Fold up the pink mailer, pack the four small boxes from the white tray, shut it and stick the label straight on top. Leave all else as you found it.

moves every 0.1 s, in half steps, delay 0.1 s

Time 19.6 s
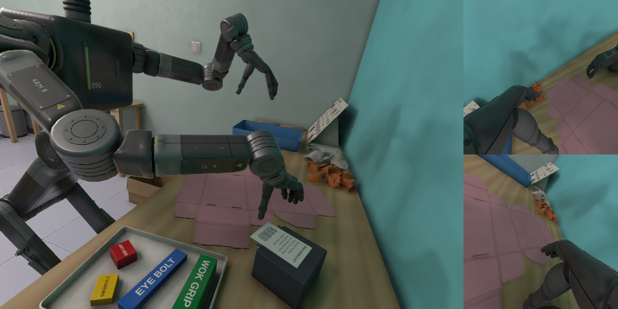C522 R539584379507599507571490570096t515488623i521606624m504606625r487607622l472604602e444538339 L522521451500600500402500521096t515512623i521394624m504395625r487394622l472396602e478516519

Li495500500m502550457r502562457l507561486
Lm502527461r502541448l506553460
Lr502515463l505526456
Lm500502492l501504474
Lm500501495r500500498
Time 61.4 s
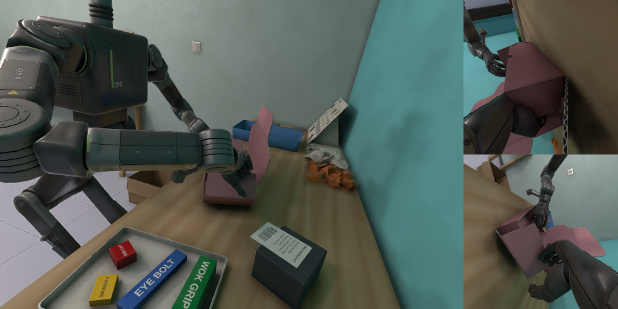C522 R515575388553582523486482597052t515513624i521580625m505581626r487580621l473583609e423534328 L513594459589546500500500600000t513459622i517446625m502448626r488449622l473450609e439564554

R497506573486510500500m499499499e526482507
R496518571484510501500
R496530564484510501500
R498542556484510501500i500502501 L502518503
R497556540487508499500
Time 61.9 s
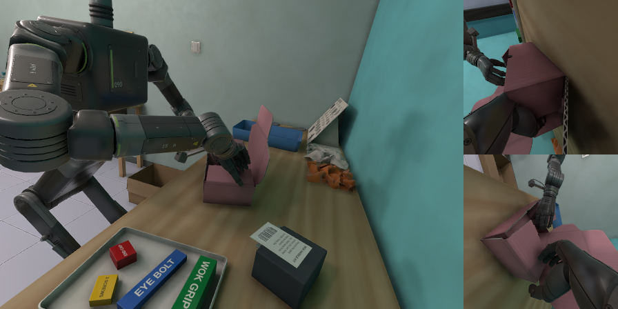C522 R514578404554584508494494600052t515513624i521580625m504580625r487580621l473583609e430531330 L513594459589546500500500600000t513459622i517446625m502448626r488449622l473450609e439564554

R500560526490506499500i501501500
R499544510i501501500
hold
R500504500
hold
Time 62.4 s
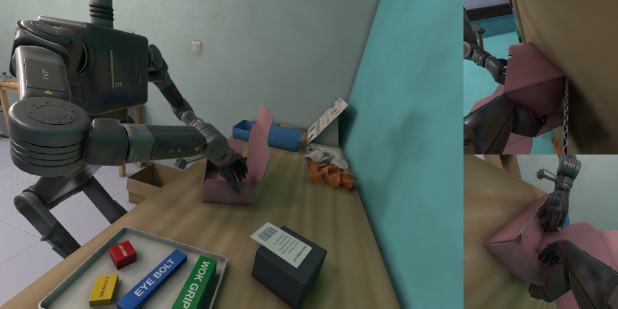C522 R513587408555584501498500600053t515513624i521581626m504580625r487580621l473583609e433534334 L513594459589546500501500600000t513459622i517446625m502448626r488449622l473450609e439564554

hold
R508512509499496503500t500505500m500495500r500495500l500495500 L500520504t505477489i503514494m503508495r500504498
R515522516498494504500 Lt505479491i503513495m502507496r500503498
R516524514500494507500t500505500m500495500r500495500l500495500 Lt505481492i502512495
R508518502498498508500t500504500m500495500r500495500l500495500 Lt504483493i501512495r501503499
R504516495500498507500t500499500m500495500r500495500l499495500 Li500511496m501507497
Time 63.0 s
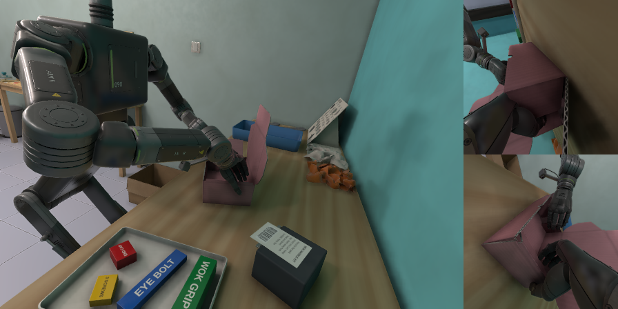C522 R515591410552585502495500600047t515516624i521581626m504576625r487576621l473578609e435535337 L513593459589546499501500600000t514459623i520445625m503448626r487449621l473450609e439564554

R503516493500500507500t500499500m500495500r500495500l499495500 Lt504484494i500511496m501506497
R504516495500500507500t500504500i500497500m501500500r501500500l499500500
R504512495t501508499i500496500r500501500l500501500 Lt503485494
R504512495499500503500m500501500 Li500510496
R503510493t501508499i500496499m500497499r500499500l500499500
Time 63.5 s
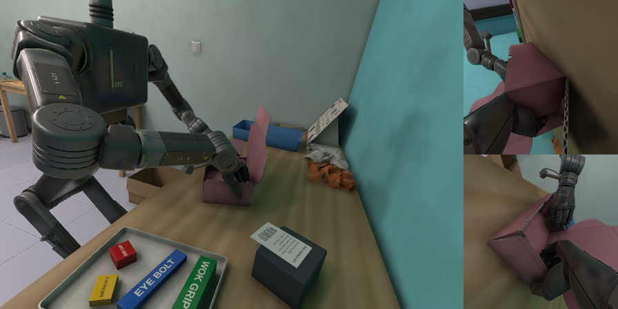C522 R515594409548588503495500600041t515519624i521579626m504573625r488572621l472573609e437537338 L512593459589546499501500600000t514460623i520446625m503448626r488449622l473450609e439564554

R501508494t500507499i500495499m500495499r500498500l500498500
R501506494t500507499i500494499m500494499
R503504493t501507499i500494500m500494499r500498500l500498500
R503504493t501508499i500495500m500494499r500498500l500498500
R503502493t501509499i499494500m500494499r500498500l500498500
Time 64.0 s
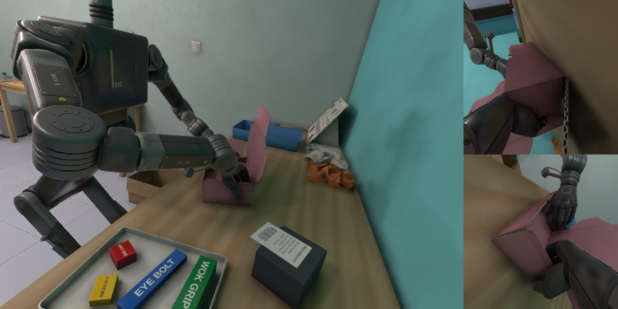C522 R516596408547588503495500600031t515526623i521574625m504570625r487570621l472572609e436537338 L512593459589546499501500600000t514460623i521446625m503448626r488449622l473450609e439564554

R502502492499500498500t501509498i499493499m500492498r500497500l500497500
R502502492504498488500t502510498i499491498m500491498l500497500 L502522503
R500504493509496477500t502511497i500490498m500490497r500497500l500497500
R500504493511494469500t502511497i500490498m500490497
R498506494511494469500t502511497m500490497e461524487
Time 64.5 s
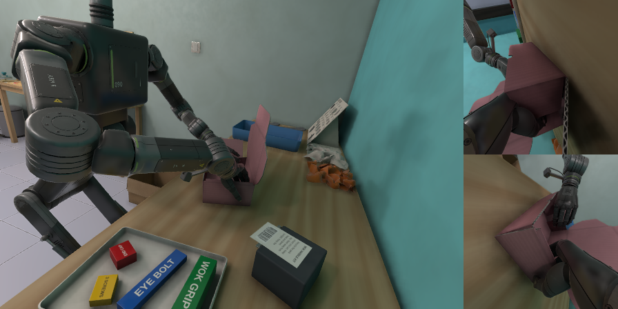C522 R516596407553585505493498600025t514530623i521572625m504568626r487566621l472568609e433539337 L512593459589546499501500600000t514460623i521446625m503448626r488449622l473450609e439565554

R500510496509496473500i499490498r500499500l500499500
R500514496505498478500m501490497
R501518497503498482500l500499500
R500524496500500486500
R500526496t502513497m500495498r500499500l500499500
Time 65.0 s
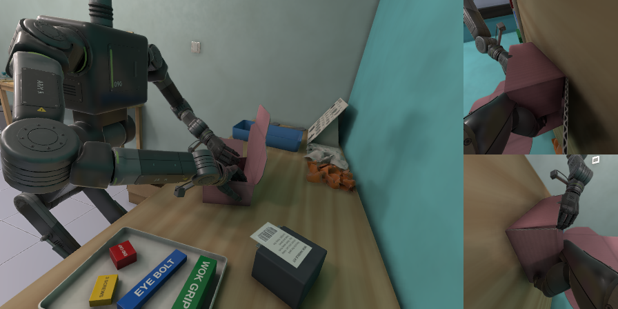C522 R516597407568572512489494599020t515532622i521569625m504565625r487564621l472566609e426544335 L512593459589546499501500600000t514460623i521446625m503448626r488449622l473450609e439564554

R500528496500498493500
Rm500495498r500498500l500499500
hold
Rt501513496
hold
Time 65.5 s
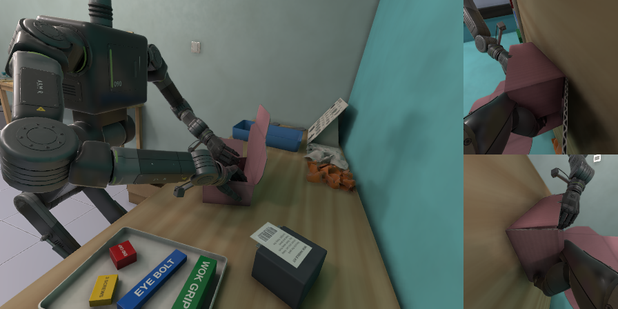C522 R516597406568572510491494599018t515533623i520568625m504565625r487562621l472565609e426543335 L512593459589546499501500600000t514460623i521446625m503448626r488449622l473450609e439564554

R500526496499498491500
R499528498495500489500
R499528498494504487500
R498528501494504487500t502511497
R497528502492504488500t502511497i500494499m500494499r500499500l500499500e494506499
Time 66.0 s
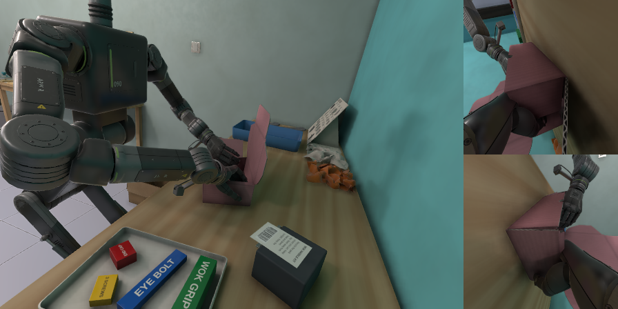C522 R516597406569572506494498600015t515535622i520566624m504564625r487562621l473565609e427542335 L512593459589546499501500600000t514460623i521446625m503448626r488449622l473450609e439564554

R496530505492504488500l500498500e494510502
R496528505494504490500t501510497m500495499r500499500l500498500e492512503
Rt501511497i500497500m500496499r500498500l500498500e490516504
Rt502511497i500498500m500496499l500498500
Rr500498500l500498500
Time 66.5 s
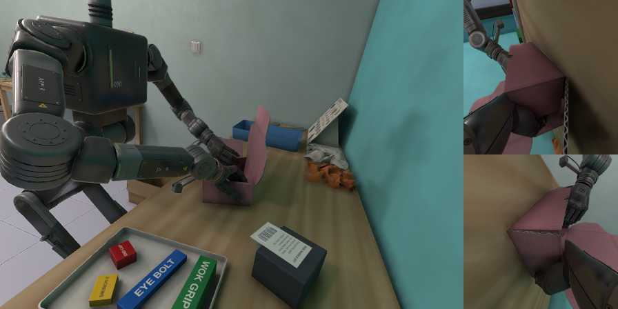C522 R516597405571571498499504600007t514538622i520560623m504559624r487561621l473563609e428541334 L512593459589546499501500600000t514460623i521446625m503448626r488449622l473450609e439564554

Rt503512497i500498500m500496499r500498500l500498500
hold
Rt503512496i500499499
R497528507497502492500
R497530507493506493500
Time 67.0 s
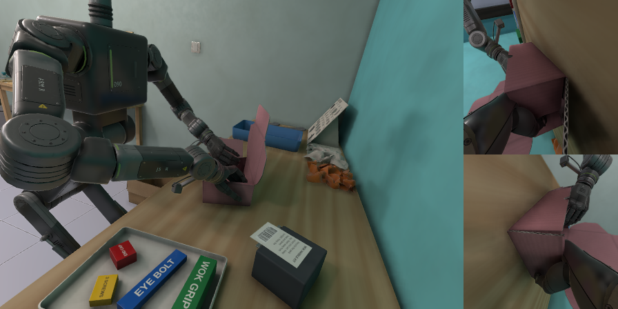C522 R516597405571570498499504600005t514537623i520558624m504558625r487558621l473560609e428541334 L512593459589546499501500600000t514460623i521446625m503448626r488449622l473450609e439564554

Rr500498499
R499528506
R499528506498500494500
hold
hold
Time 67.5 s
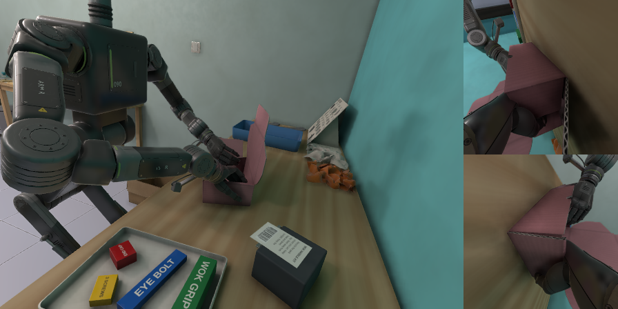C522 R516598405571570494502507600005t513537622i520558623m504558625r487558621l473560609e427543335 L512593459589546499501500600000t514460623i521446625m503448626r488449622l473450609e439564554

hold
R499524506t505520492i500495499m500495498r501498499 L499504517500494507500t501492497i500505498m501503498r500501499
R498520504t505524489i500493498m500494497r501497499 L496490527500490519500t501500500i500501500m500501500r500501500
Rt505526488i500491497m500492496l500499500 L499486524498490515500t500501500i500499500m500499500r500499500l500499500
Rm501492497l500498500 L502490511499494506500t500501500i500498500m500498500r500498500l500498500
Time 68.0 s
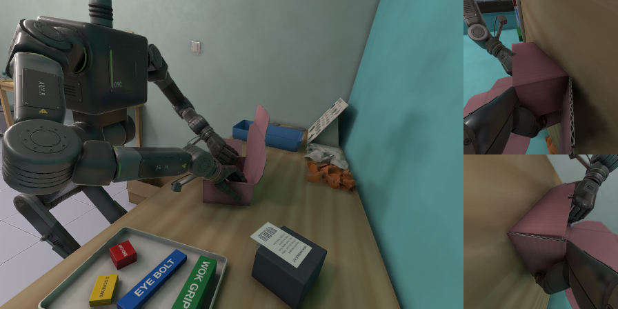C522 R516598406572569493503507600004t513538622i520557623m504558624r488558621l473560609e427544335 L511593462584554503497500600000t514462623i521446625m503447626r488448622l473450609e441562556

L502498503t500501499i500496500m500498499r500498499l500497500
Lt500501499i500496500m500497499r500498500l500496500
Lt500509500i500492500m500489500r500489500l500488500
L500496500501500502500t501515501i500487500m500485500r500484500l500482500
L491468501500500514500t501519501i500484500m500483500r500481500l500480500
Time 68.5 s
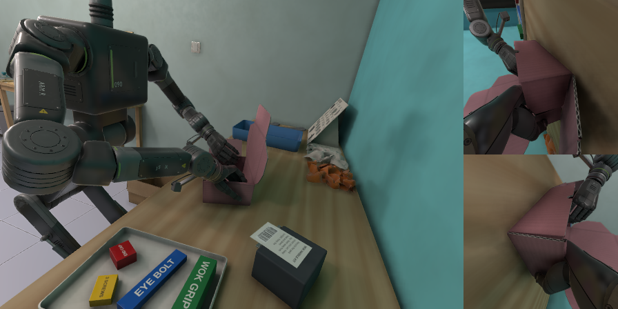C522 R516598406572569493503507600004t513538622i521557623m504558625r488558621l473558609e426544335 L511592463584554504495500600014t514468623i521439625m503439625r487440622l473441609e441561556

L481436503499500529500t501517501i500484500m500483500r500482500l500482500
L477418512496502538500t500510501i500489500r500489500l500487500
L477422527495504541500m501494500r500494499
L484434557493506540500t500501500
L492448584490508537500r500499500
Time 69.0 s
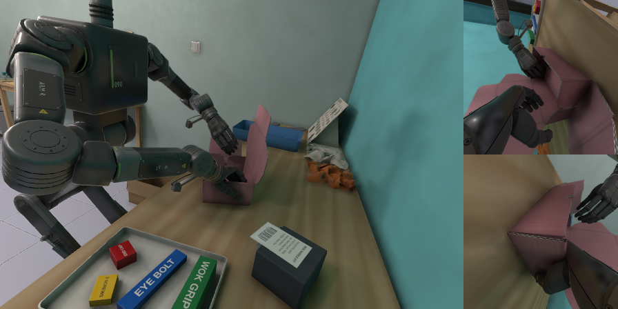C522 R516598406572569493503507600004t513538622i521557623m504558625r488558621l473558609e426544335 L506578466568573501497501600052t515487625i521420625m504420625r487420622l473418610e449550562

L501462602487508532500
L505470604486508526500
L509480596486508519500
L517488589488508510500
L518496584488506503500
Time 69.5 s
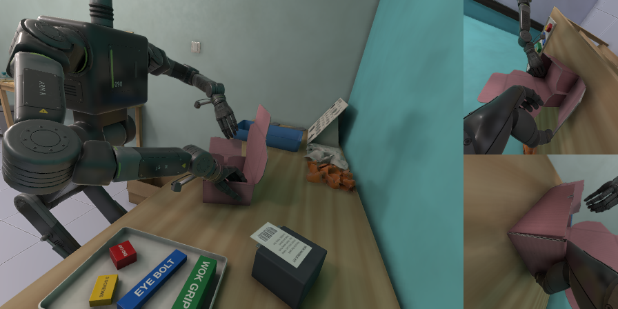C522 R516598406572569493503507600004t513538622i521557623m504558625r488558621l473558609e426544335 L505570488551585489503511599052t515486624i521420625m504420625r487419622l473418610e441521579

L521504581489506498500
L522508579490506495500
L524514575488508493500
L521540555487508491500
L517576534486508493500
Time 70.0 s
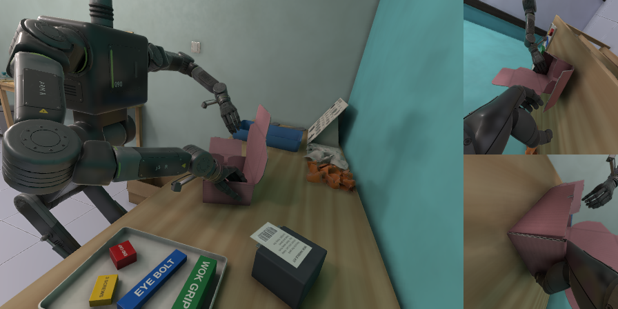C522 R516598406572569493503507600004t513538622i521557623m504558625r488558621l473558609e426544335 L509572507552582478508520598052t515486624i521420625m504420625r487419622l473418610e433507584

L508574512489506498500
L504540502494504499500
hold
R499520498
hold
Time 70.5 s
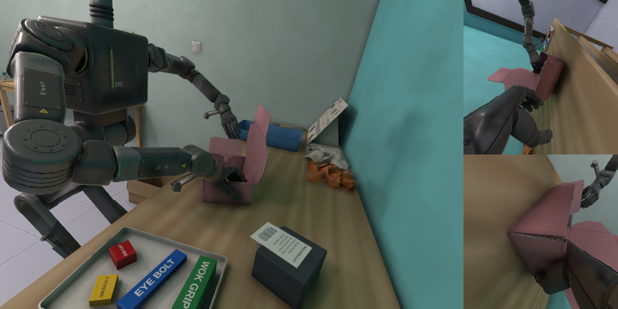C522 R516598406572569493503507600004t513538622i521557623m504558625r488558621l473558609e426544335 L511583510553580471513526596052t515486624i521420625m504420625r487419622l473418610e434512583

hold
hold
hold
L505500497
L507500496
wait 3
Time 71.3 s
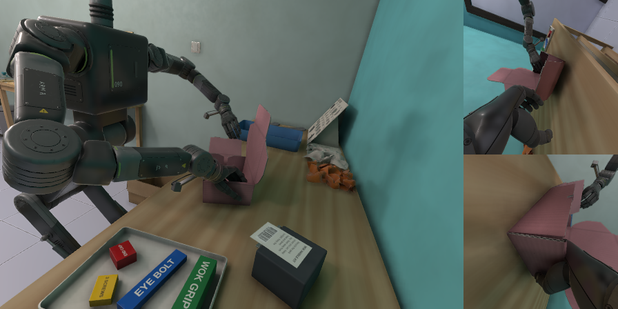C522 R516598406572569493503507600004t513538622i521557623m504558625r488558621l473558609e426544335 L511583510553580471513526596052t515486624i521420625m504420625r487419622l473418610e435513583

L497496473500498500500
L495492448500496500500
L494488431500496500500
L495486429503496501500
L498484430504498502500
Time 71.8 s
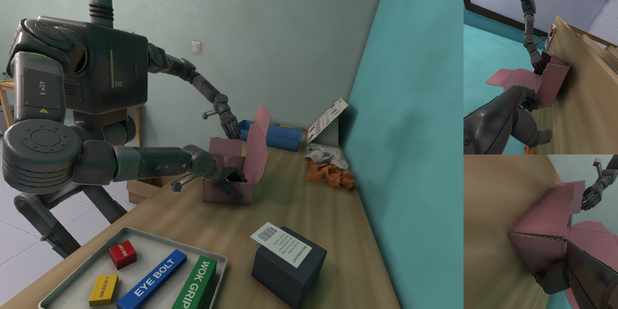C522 R516598406572569493503507600004t513538622i521557623m504558625r488558621l473558609e426544335 L510581499554580473510526596051t515486624i521420625m504421625r487419622l473418610e437516582

L504478431506496501500m500498500
L506476435506496501500e536504486
L505478433507496500500
L504484436510494501500
L505488433511492502500
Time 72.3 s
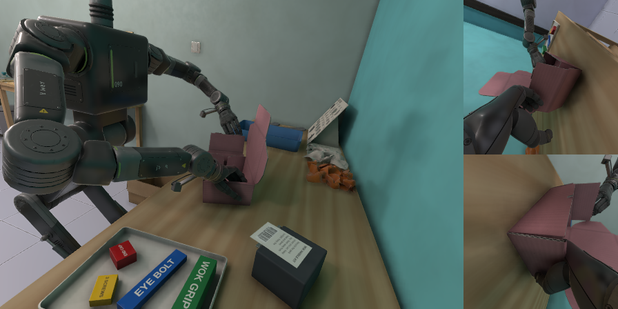C522 R516598406572569493503507600004t513538622i521557623m504558625r488558621l473558609e426544335 L510576486554581478508522597052t515486624i521420625m504419625r487419622l473418610e443518579

L505492430513490501500
L507496429513490501500
L505506430514490500500
L505514433514490500500
L503526438517488501500
